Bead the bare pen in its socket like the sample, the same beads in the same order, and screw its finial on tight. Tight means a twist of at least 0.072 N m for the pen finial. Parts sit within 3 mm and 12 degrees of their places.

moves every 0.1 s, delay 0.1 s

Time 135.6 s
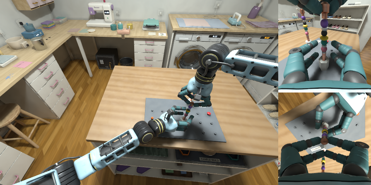C546 R556602334500600499411500545011t519486609i519514609m481506607r481494607e606538276 L553619329590511542542500409032t519524631i519476631m481476631r481524631e437616266

hold
Lm500503500r500497500
Lm500511499r500489499
Lm500516496r500484496
Lm500515495r500485495
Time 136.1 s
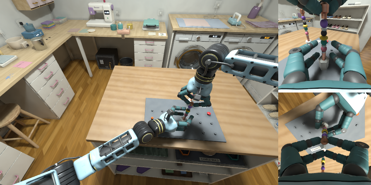C546 R555602334500600499411500545011t519486609i519514609m481506607r481494607e606539276 L553619329590511542542500409032t519524631i519476631m481484631r481516630e437616266

Lm500515494r500485494
Lm500515494r500486493
Lm500515494r500486493
Lr500486493
Lm500515493
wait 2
R499500499501499499500t500501499i500498498m500499499r500501499
R499500499501497499500t500501500i500501500m500499500r500499500
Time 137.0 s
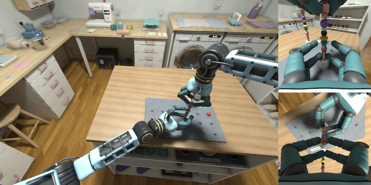C546 R555602334500600499411500545011t519486609i519514609m481506608r481494607e606538276 L553619329590511542542500409032t519524631i519476631m481487629r481509628e437616266

R498500499500494500500t500498500i500502500m500502500r500498500
R497499499500490500500t500495500i500504500m500504500r500496500
R496499500500480500500t500493500i500506500m500511500r500490500
R494499500500469500500m500510501r500490501
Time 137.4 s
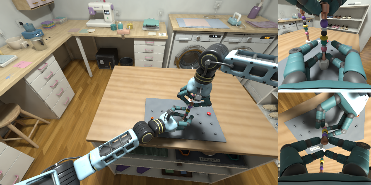C546 R555602334500600500408500538018t519483609i519517609m481509608r481491608e605539277 L553619329590511542542500409032t519524631i519476631m481487629r481509628e437616266

R492499500500454500500t500499500i500501500m500508501
R489500499500441500500
R488500497500432500500t500502500
R488499495500428500500e496501504
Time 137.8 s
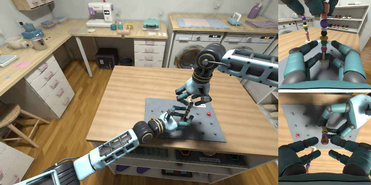C546 R553602334500600499401500486023t519480609i519519609m481518609r481482609e604540278 L553619329590511542542500409032t519524631i519476631m481487629r481509628e437616266

R490499493500427500500e498501502
R491499491500427500500e499501501
R493499490500428500500e502504499
R495499488500428501500e503503498
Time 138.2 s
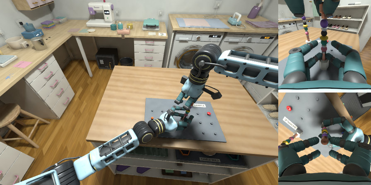C546 R549602332500600500444500417021t519481609i519519609m481518609r481482609e604540279 L553619329590511542542500409032t519524631i519476631m481487629r481509628e437616266

R497499488500427501500
R499499487500427500500
R501499488500427500500
R504499488500427500500
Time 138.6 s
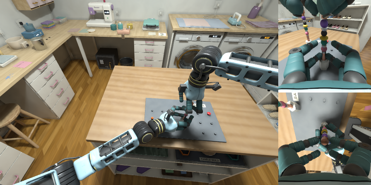C546 R549602329500600500513500401021t519481609i519519609m481518609r481482609e605541277 L553619329590511542542500409032t519524631i519476631m481487629r481509628e437616266

R506500490500427500500
R508499491500427500500e508502492
R509499493500427500500e506500493
R510499495500427500500
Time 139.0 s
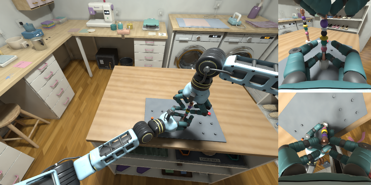C546 R550602326500600500582500443021t519481609i519519609m481518609r481482609e608543275 L553619329590511542542500409032t519524631i519476631m481487629r481509628e437616266

R510499498500427500500
R511499500500428500500
R510499503500428500500
R509499504500427500500
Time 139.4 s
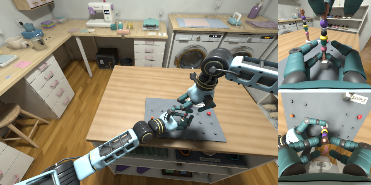C546 R555601325500600500595500532021t519481609i519519609m481518609r481482609e610544272 L553618329590511542542500409032t519524631i519476631m481487629r481509628e437616266

R508499507500427500500e500500500
R506500508500427500500
R504499509500427500500
R502499510500428500500
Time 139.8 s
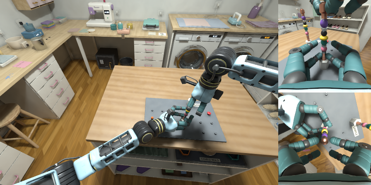C546 R557601328500600500541500591021t519481609i519519609m481518609r481482609e610544272 L553618329590511542542500409032t519524631i519476631m481487629r481509628e437616266

R500499509500434500500
R498499508500443500500
R497499506500456500500
R497499504500468500500
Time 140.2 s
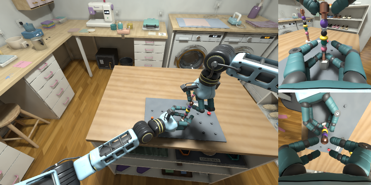C546 R558601330500600499476501597021t519481609i519519609m481518609r481482609e609545274 L553618329590511542542500409032t519524631i519476631m481487629r481509628e437616266

R498500502500481500500
hold
hold
R499499498501499500500
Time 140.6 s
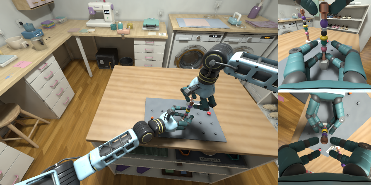C546 R557601332500600499449501586021t519481609i519519609m481518609r481482609e608546275 L553618329590511542542500409032t519524631i519476631m481487629r481509628e437616266

hold
hold
R499499499
hold
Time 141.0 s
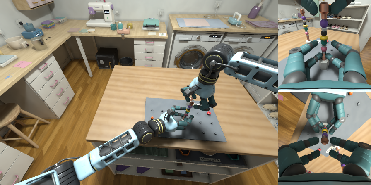C546 R557601332500600500448500586021t519481609i519519609m481518609r481482609e609546275 L553618329590511542542500409032t519524631i519476631m481487629r481509628e437616266

hold
R499499498
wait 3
Rt500505500i500495500m500495500r500504500
hold
Rt500505500i500495500r500504500
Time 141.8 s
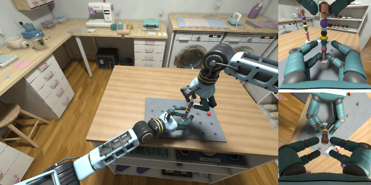C546 R557601331500600500448500586017t519484609i519517609m481516609r481483609e609546275 L553618329590511542542500409032t519524631i519476631m481487629r481509628e437616266

Rt500505500i500500501m500495500r500504500
Rt500499500i500501500m500495501r500504501
Rt500499500r500504501
Rm500495500r500505500
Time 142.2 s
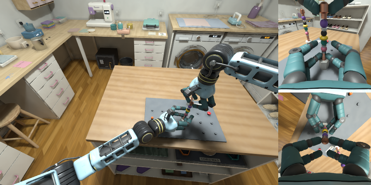C546 R557601331500600500448500586014t519486610i519516610m481511609r481488609e609546275 L553618329590511542542500409032t519524631i519476631m481487629r481509628e437616266

Rm500495500r500505500
Rm500495500r500505500
Rm500500499r500501500
Rt500506496i500491494m500493494r500506494
